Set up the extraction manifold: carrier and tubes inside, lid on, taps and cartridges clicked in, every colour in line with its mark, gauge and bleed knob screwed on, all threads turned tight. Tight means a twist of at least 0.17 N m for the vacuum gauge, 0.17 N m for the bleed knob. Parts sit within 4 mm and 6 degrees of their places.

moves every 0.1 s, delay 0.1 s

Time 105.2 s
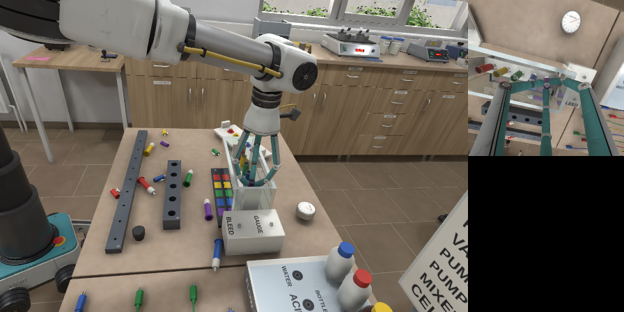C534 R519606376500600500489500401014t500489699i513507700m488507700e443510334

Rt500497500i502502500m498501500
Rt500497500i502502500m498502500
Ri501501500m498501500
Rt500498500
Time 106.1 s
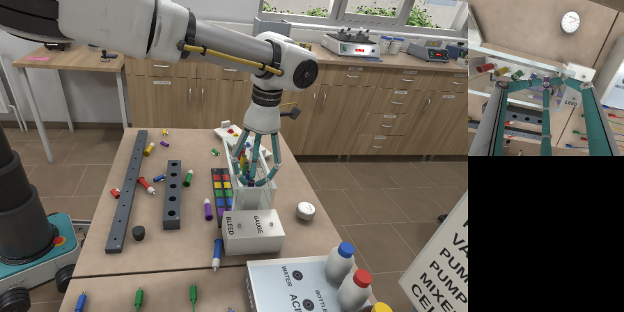C534 R519603376500600500489500401021t500484699i515509700m485509700e442509333

R499470501
R498475501
R498483501
R498490500
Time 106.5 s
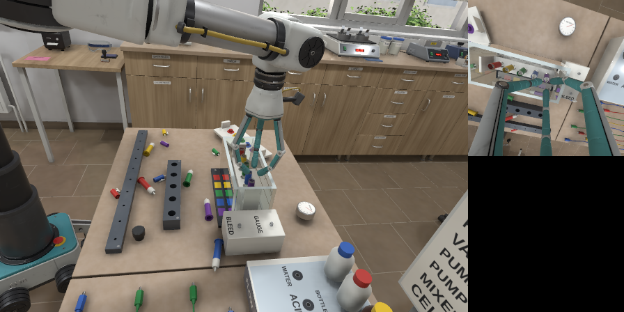C534 R519596376500600500489500401021t500484699i515509700m485509700e442506332

hold
hold
hold
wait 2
R499497500e502504503
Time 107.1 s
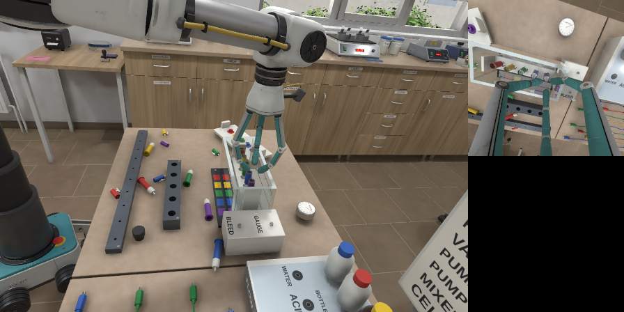C534 R519595376500600500489500401021t500484699i515509700m485509700e442506331

Re502508502
Re502511501
Re501514500
Re501516500
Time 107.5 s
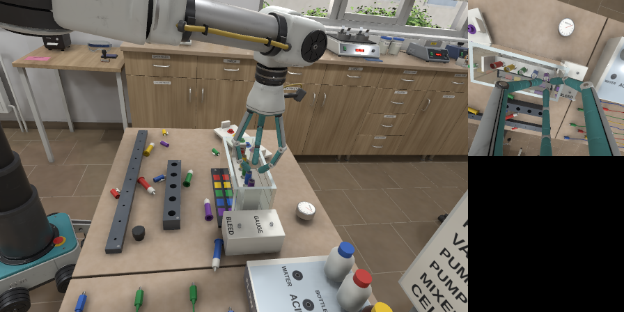C534 R519595376500600500489500401021t500484699i515509700m485509700e442508331

Re501517500
Re501517500
R498498501e502517500
Re502519500
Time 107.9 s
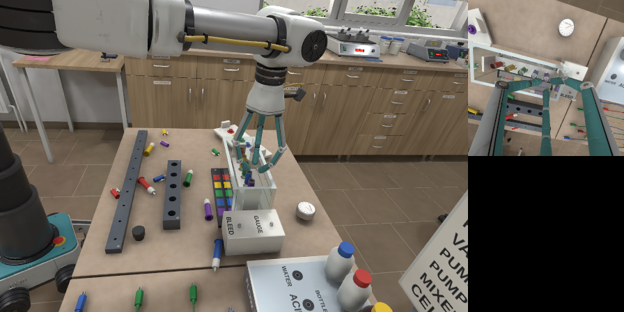C534 R519594376500600500489500401021t500484699i515509700m485509700e442513330

Re502520500
R498499500e502518501
Re501515501
Re502509502
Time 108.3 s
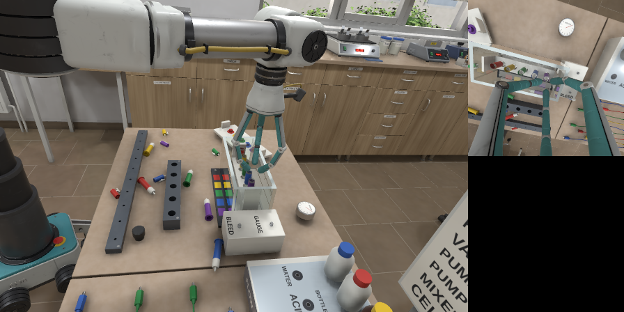C534 R519594376500600500489500401021t500484699i515509700m485509700e442519329

hold
hold
hold
hold
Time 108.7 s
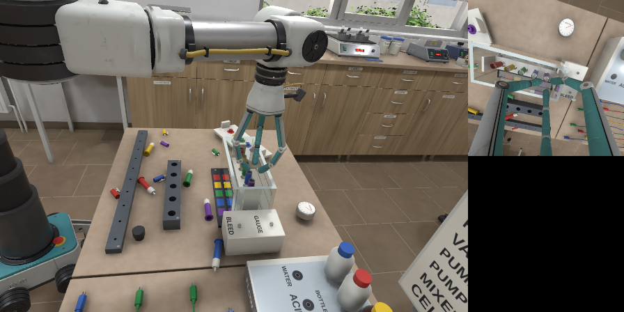C534 R519594376500600500489500401021t500484699i515509700m485509700e442520329

R498499504500504500500t500496501i503501500m497501500
R497499509500507500500t500491501i508504500m492504500
R496499519500511500500t500486500i512507500m488507500
R495499529500513500500t500484500i514509500m486508500
R495498536500513500500t500483500i515509500m485509500
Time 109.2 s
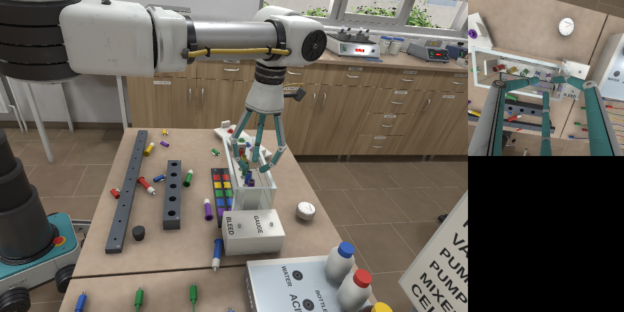C534 R519595380500600500480500402043t500472700i524514700m476514700e443520332

R495498540500511500500t500483500i515509500m485509500
R495498541500510500500t500483500i515509500m485509500
R495499540500509500500t500483500i515509500m485509500
R495499540500509500500t500483500i515509500m485509500
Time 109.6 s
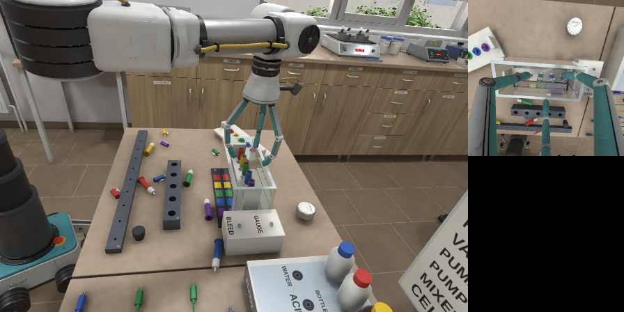C534 R518594392500600500468500405088t500449700i543525700m457525700e447521339

R494499540500508500500t500483499i515509499m485509499
R494498540500508499500t500483499i515508499m485509499
R494498540500508499500t500483500i515508500m485509500
R495498540500509500500t500486500i513507500m487507500
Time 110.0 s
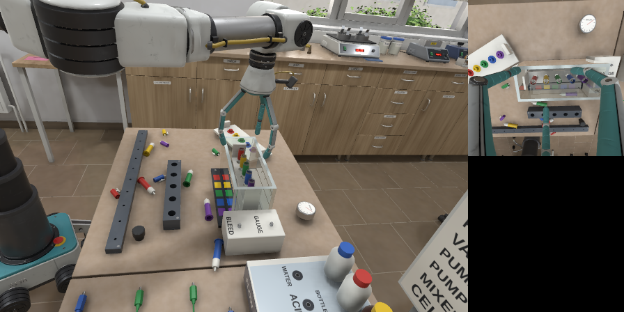C534 R517595406500600500459500409133t500426699i563536699m437537700e450522347

R495498540500508500500
R495498540500508500500
R495498540500508500500
R495499540500508500500
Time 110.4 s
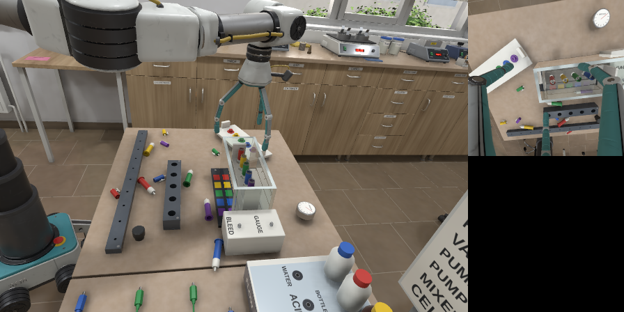C534 R516594419499600500450500413155t500415699i573542700m427542700e453523357

R494499540500508499500
R494499540500508499500
R494499540500509499500
R495501540500509500500
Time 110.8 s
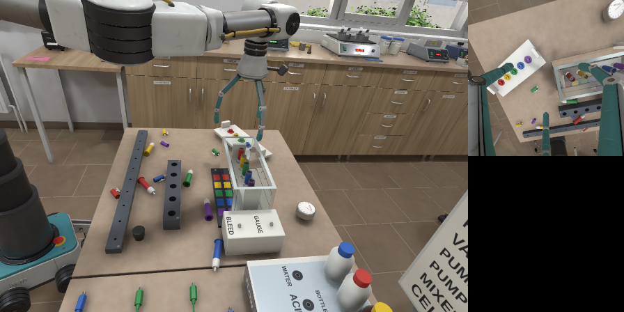C534 R515595431500600500443500418155t500415699i573542700m427542700e454523365

R495504540500509500500
R495507539500510500500
R495511537500510499500
R495517533500511499500
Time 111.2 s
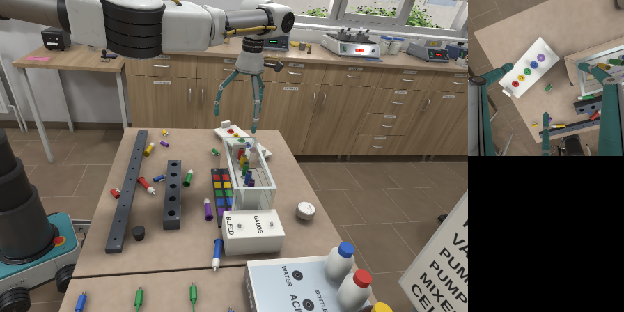C534 R514597446499600500433499425156t500415699i573542700m427542700e455524379

R495523528500511499500
R496529521500511500500
R497534514500511500500
R497534508500510500500
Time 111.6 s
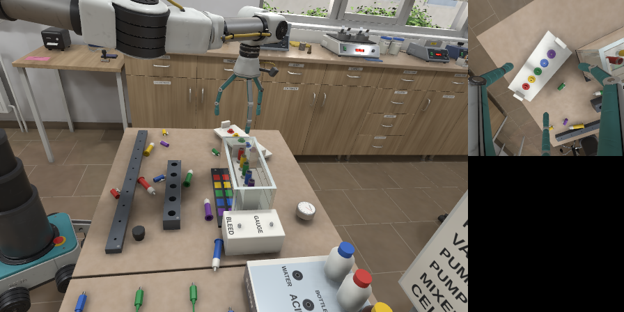C534 R513605455499600499424499435156t500415699i573542700m427542700e454528388

R498530506500509499500
R498524503500507499500
R498516503
R498510502501503500500
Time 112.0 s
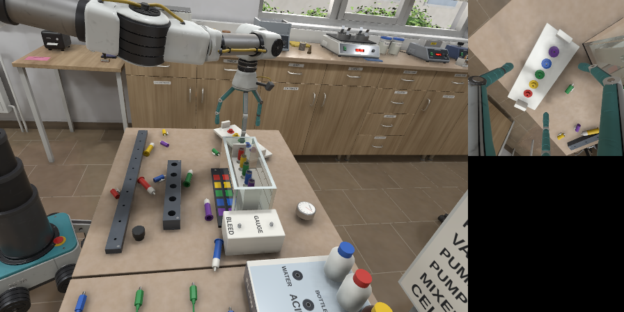C534 R513615457499600499418499442156t500415699i573542700m427542700e453532391

R498504501
hold
R498499500500500499500
hold
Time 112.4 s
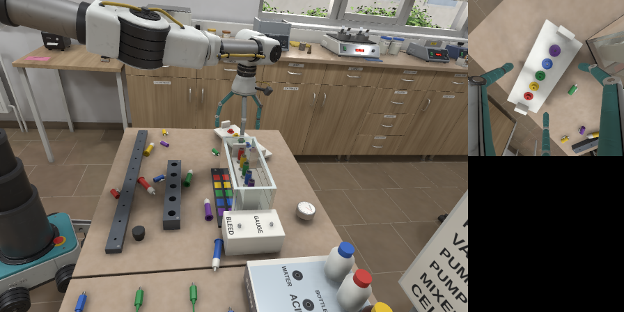C534 R513617457499600500417499444156t500415699i573542700m427542700e453533391

hold
hold
R498503500
R498508500
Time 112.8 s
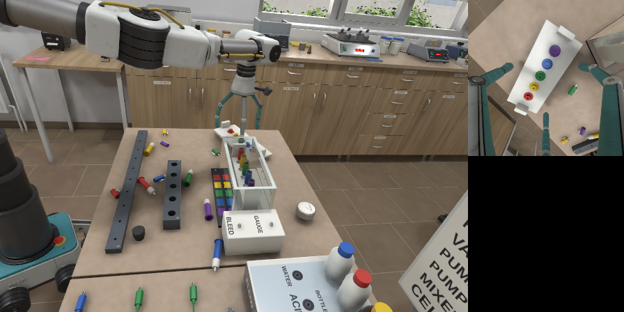C534 R513618457500600500417500444156t500415699i573542700m427542700e453533391

R498515500
R498519500
R498520500
R498518500
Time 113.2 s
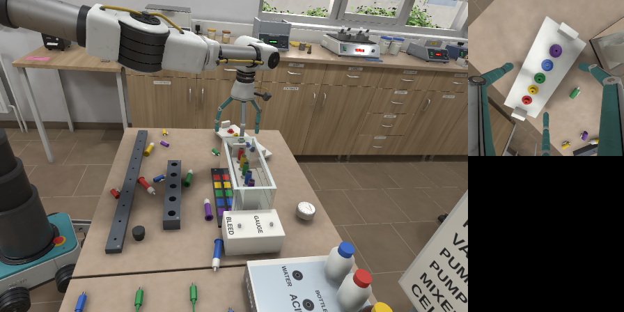C534 R513624457500600500417500444156t500415699i573542700m427542700e452536392

R498513500
R498509500
R498505500
hold
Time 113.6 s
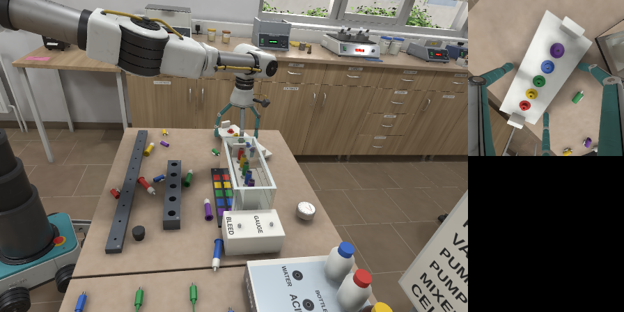C534 R513628457500600500417500444156t500415699i573542700m427542700e452538393

hold
Rt500503500i498499500m502499500
Rt500506500i496498500m504498500
Ri496498500m504498500
Rt500505500i496498500m504498500
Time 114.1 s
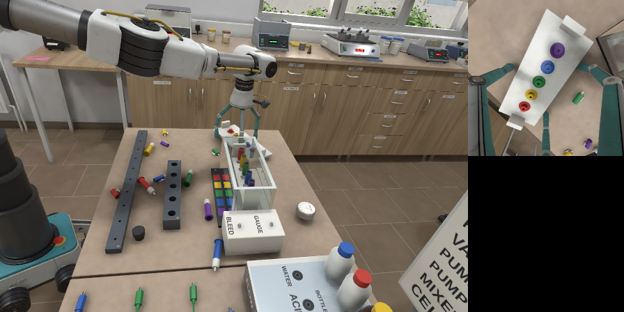C534 R513628457500600500417500444148t500420699i570540700m430540700e452538393

Rt500505500i496497500m504498500
Rt500505500i496497500m504498500
Rt500505500i496497500m504498500
Rt500505500i495497500m504498500
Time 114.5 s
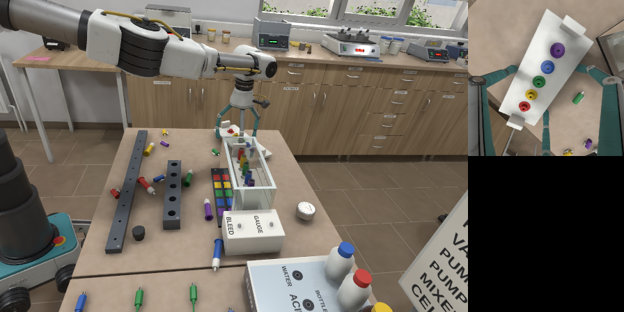C534 R513628457500600500417500444135t500427699i564537699m436538700e452538393

Rt500501500m504497500
Ri495497500m500499500
Ri495496500
Ri495496500
Ri495496500
Rt500510501i490493501m510494501
Rt500519501i480487501m521487501
Rt500527501i472481500m529482500
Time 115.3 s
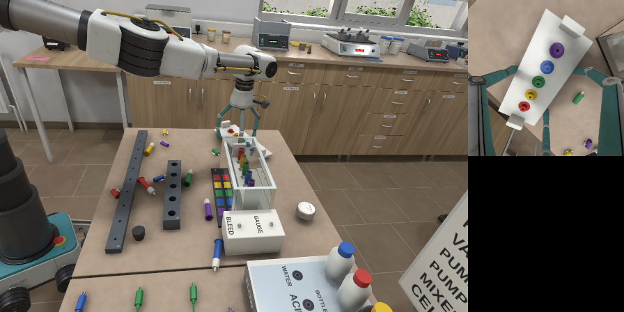C534 R513628457500600500417500444124t500427699i555535699m443536700e452538393

Rt500527501i477481500m521483500
Rt500531500i482478499m516481499
Rt500528500i486477498m511480499
Ri487476498m511479499
Ri488475498m510477499
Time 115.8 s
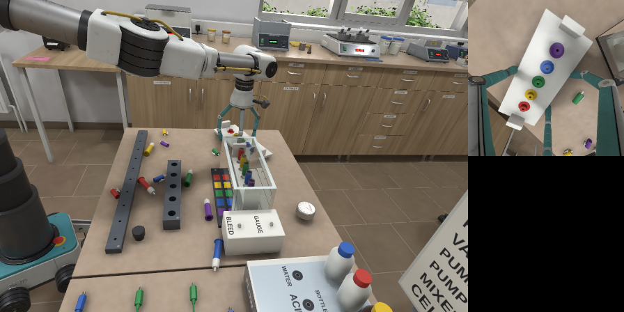C534 R513628457500600500417500444115t500427699i548534700m451534700e452538393

R499495500i489475498m509478499
R499490500i490475499m508479499
R498480500i491476499m508479499
R498470500t500531501i492476499m507479499
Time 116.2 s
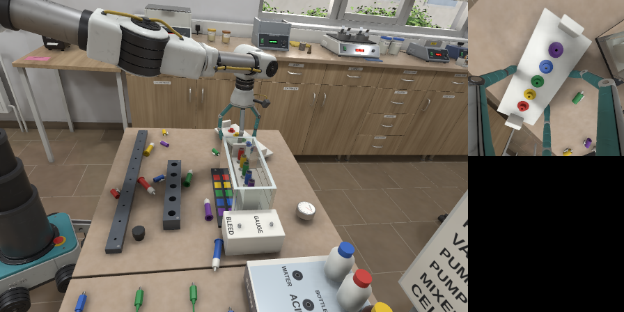C534 R513627457500600500417500444115t500425698i548532700m450532700e452538393

R498468499i493476498m506479499
R498472500
R498482500i494476498m505478499
R498489500
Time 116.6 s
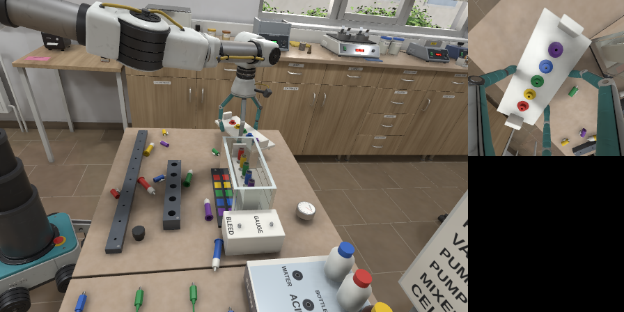C534 R513618457500600500417500444115t500425698i548532700m450532700e453533391

hold
hold
hold
hold
R498484499500502500500
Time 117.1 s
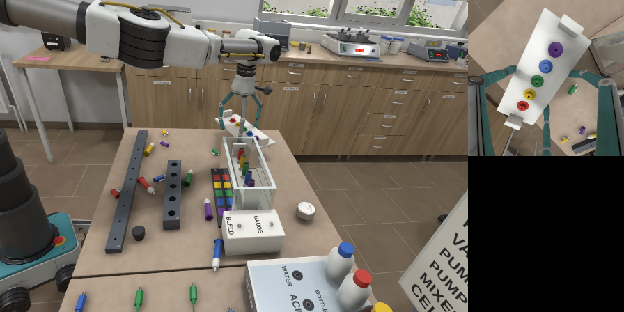C534 R513617457500600500417500444115t500425698i548531700m449531700e453533391

R498468498500503500500
R498445497500505500500
R498429495500507500500
R498419490500509500500
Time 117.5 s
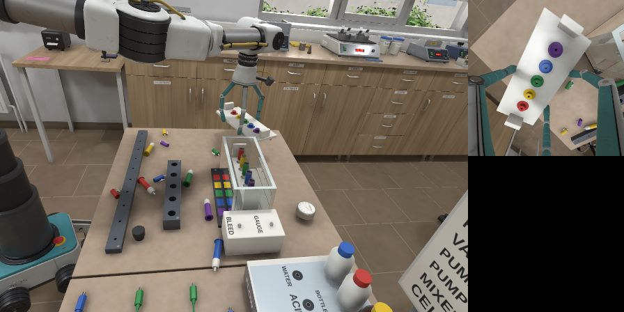C534 R513603456500600500415500448115t500425698i548531700m449531700e455527388

R498418482500510500500
R497427465500510500500
R496439448500511500500
R496458432500510501500
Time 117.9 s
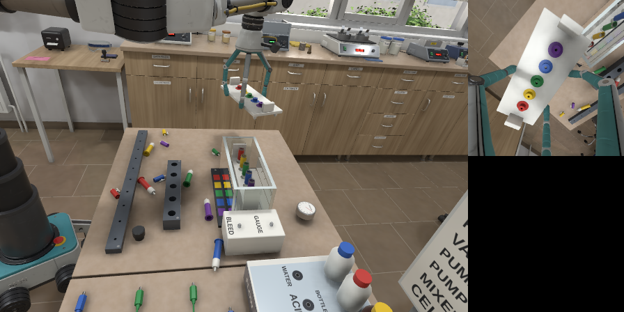C534 R513579447500600500409500458115t500425698i548531700m449531700e456517377

R496475423500510501500
R496488418499509501500
R496496416499509501500
R495502416499509500500
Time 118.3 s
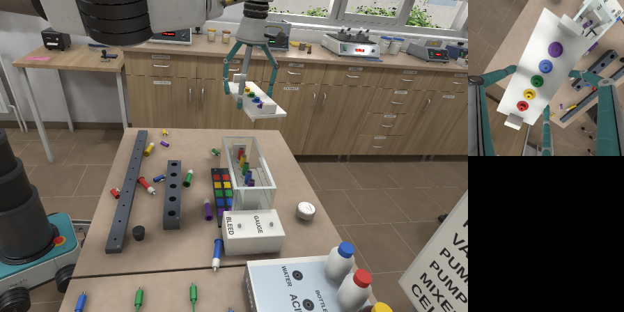C534 R512573420499600500405499469115t500425698i548531700m449531700e453515354

R495510419500510500500
R496528433500510500500
R497544449499510501500
R497549470499507501500
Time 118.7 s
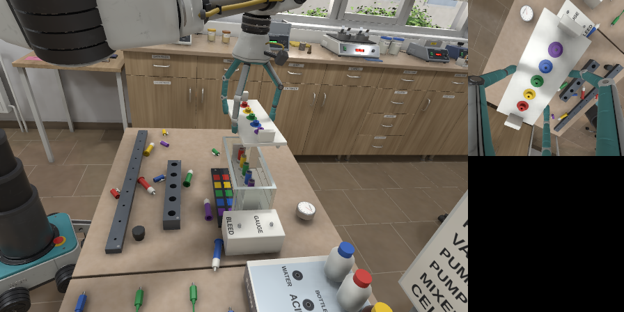C534 R511581396499600500402499480115t500425698i548531700m449531700e446518336

R498543485499505500500
R497530495
R497518498
R498508499
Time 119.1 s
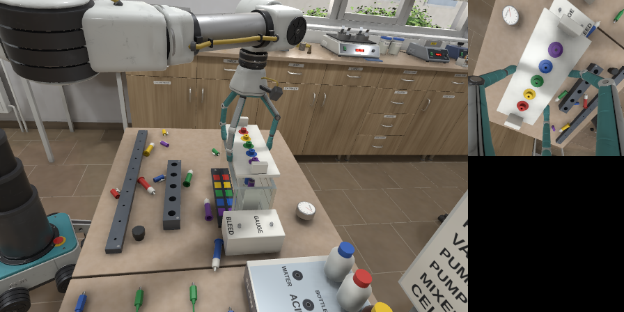C534 R510594392498600499401498484115t500425698i548531700m449531700e444522333

R499503500
hold
hold
hold
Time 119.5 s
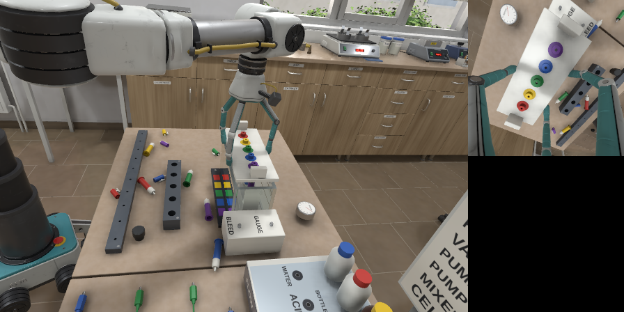C534 R510596392499600499401498484115t500425698i548531700m449531700e444522333

hold
R498498500
Rt500533501m505480499
R497500500
R497502500
R498504500
R498505500
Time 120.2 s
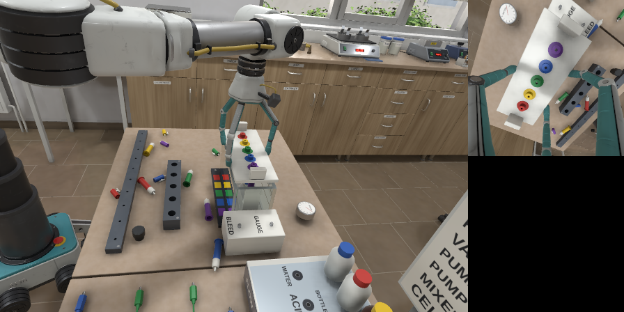C534 R510597392499600499401498484115t500425698i548531700m449531700e444522333

R498505500
R498505501
R498505501
R498505500
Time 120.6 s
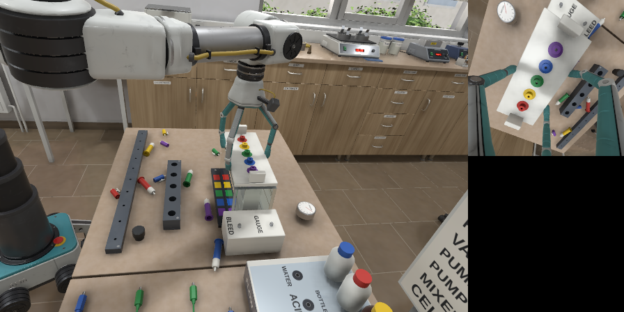C534 R510599392499600499401498484115t500425698i548531700m449531700e444523333

R498505500
hold
R498501500
R499501500500500500500
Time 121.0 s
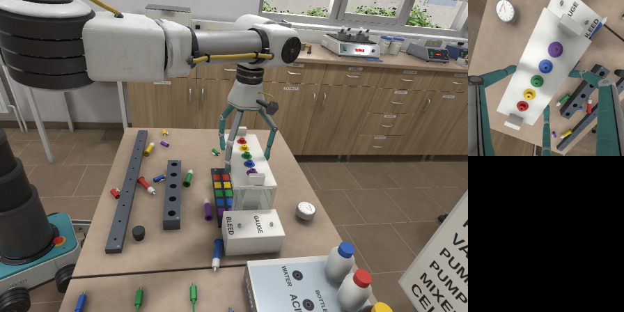C534 R510601392499600500401499484115t500425698i548531700m449531700e444524333

R499498500
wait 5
Rt500517502i495491500m503492500
Rt500499500i500500501m500500501
Ri501500500m499500500
R498499500t500499500i502500500m498500500
Rt500499500i503500500m498500500
Rt500498500i503500500m497501500
Rt500494500i514505499m486506499
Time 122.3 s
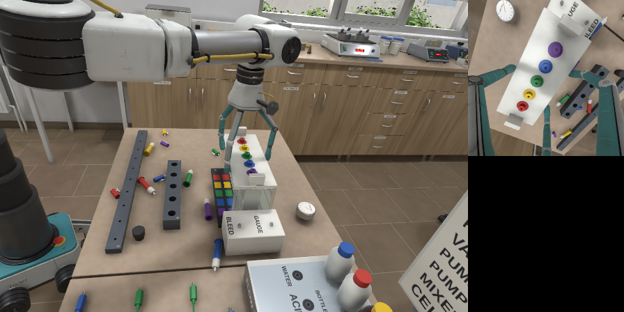C534 R510601392499600500401499484120t500422698i549533700m448533700e444524333

Rt500490501i524510499m481508499
Rt500494501i519508499m486506499
Rt500500501i508503500
Rt500504501i499499500
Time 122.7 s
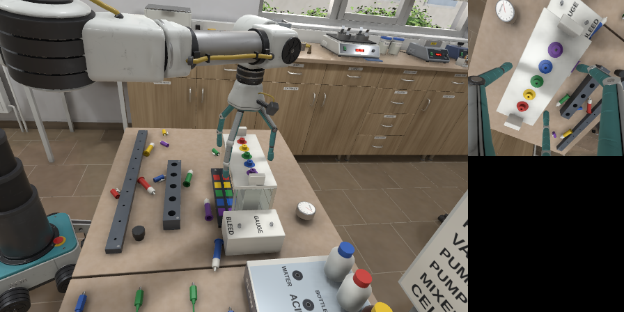C534 R510601392499600499401499484155t500413699i572542699m430541700e444524333

Rt500505500
hold
Rt500502500
R498493501
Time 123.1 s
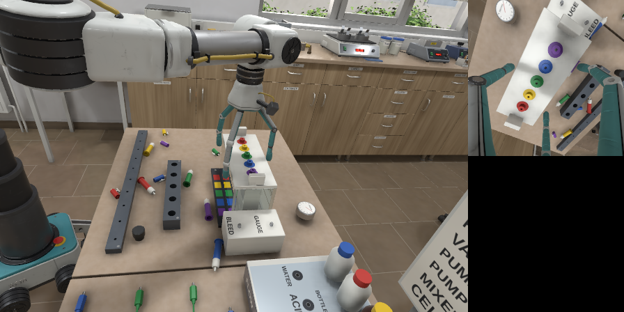C534 R510601392499600499401499484150t500418699i570541699m430541700e444524333

R498483501
R497473505499498499500t500507500i495497500m505497500
R494468512497496498500t500512500i490494500m509494500
R490469520495492497500t500512500i490494500m510494500
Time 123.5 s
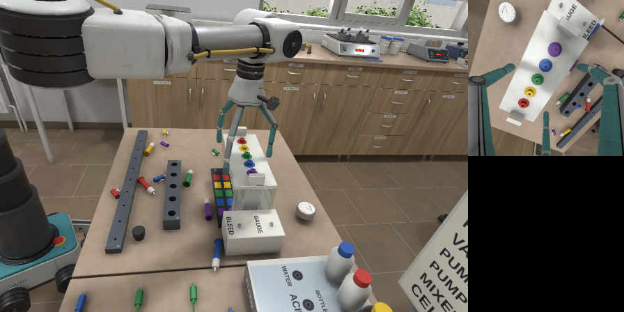C534 R510595393499600499401499483142t500423699i568539699m433539700e444522333

R488475527493490496500t500512500i490494500m510494500
R486480531492488495500t500512500i490494500m510494500
R485485534492488495500t500512500i489494500m510494500
R485488534491488495500t500512500i489494500m511494500
